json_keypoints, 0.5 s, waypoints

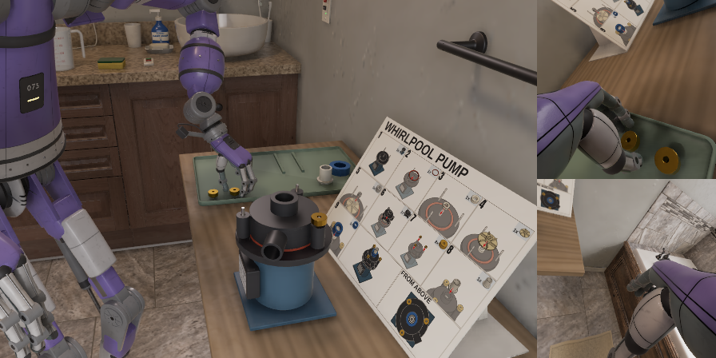R 392 -344 222, 0 0 -100, 100 0 0, 96, tips 15 -12 123, 21 106 124, 4 106 125, -13 107 122. L 267 349 22, 0 0 -100, -100 0 0, 37, tips 15 -21 125, 23 -72 126, 7 -73 125, -10 -40 66. Base. Camera 828 -571 596, -40 80 -45, 89 45 1
{"right": {"points": [391.7, -344.3, 341.7, 333.6, -344.3, 221.7, 449.6, -344.3, 221.7], "thumb": [15.0, -12.0, 123.1], "index": [21.1, 105.6, 124.2], "middle": [4.0, 106.3, 125.3], "ring": [-12.5, 106.7, 121.6]}, "left": {"points": [267.4, 348.7, 141.8, 238.7, 349.1, 21.9, 295.9, 349.0, 21.8], "thumb": [15.2, -20.5, 124.6], "index": [23.4, -72.5, 125.8], "middle": [6.7, -72.9, 125.4], "ring": [-9.9, -40.2, 66.1]}, "base": [0.0, 0.0, 0.000]}

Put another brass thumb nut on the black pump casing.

{"right": {"points": [391.4, -344.5, 341.7, 333.4, -344.5, 221.7, 449.4, -344.4, 221.7]}, "left": {"points": [267.7, 348.6, 140.5, 246.7, 349.0, 20.5, 288.6, 349.0, 20.5], "thumb": [15.3, -27.3, 124.7], "index": [23.4, -64.6, 125.8], "middle": [6.7, -63.9, 125.4], "ring": [-9.9, -40.2, 66.2]}, "base": [0.0, 0.1, 0.000]}
